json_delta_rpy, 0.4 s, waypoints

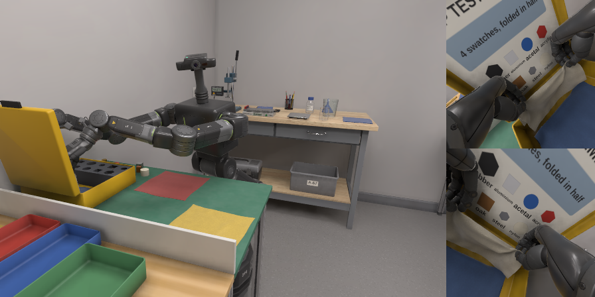R 772 -203 910, 11 4 -99, 93 35 12, 0, tips 16 45 122, 20 59 125, 4 58 125, -12 53 121, -28 55 109. L 713 -48 920, 12 -13 -98, -99 -6 -11, 0, tips 16 -45 122, 21 -58 125, 4 -57 123, -12 -54 122, -27 -56 109. Base. Camera 1084 974 1307, -74 -61 -29, -64 77 2

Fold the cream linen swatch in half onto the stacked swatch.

{"right": {"position": {"x": -13.2, "y": -5.2, "z": -4.5}, "rotation": {"roll": -0.9, "pitch": 2.4, "yaw": 0.0}, "thumb": {"thumb_x": 1.4, "thumb_y": 12.1, "thumb_z": -5.0}, "index": {"index_x": 0.2, "index_y": -10.0, "index_z": -3.2}, "middle": {"middle_x": 0.8, "middle_y": -4.9, "middle_z": -2.5}, "ring": {"ring_x": 0.0, "ring_y": 0.4, "ring_z": 0.5}, "little": {"little_x": 0.2, "little_y": 1.4, "little_z": 0.0}}, "left": {"position": {"x": -16.2, "y": -6.1, "z": -3.1}, "rotation": {"roll": -0.3, "pitch": 2.7, "yaw": -0.8}, "thumb": {"thumb_x": 1.5, "thumb_y": -11.6, "thumb_z": -5.0}, "index": {"index_x": -1.2, "index_y": 10.6, "index_z": -3.9}, "middle": {"middle_x": 0.2, "middle_y": -0.1, "middle_z": 0.3}, "ring": {"ring_x": 0.0, "ring_y": 0.1, "ring_z": 0.0}, "little": {"little_x": 0.4, "little_y": -0.7, "little_z": 0.0}}, "base": {"forward": 0.2, "left": 0.1, "turn_left": 0.0}}
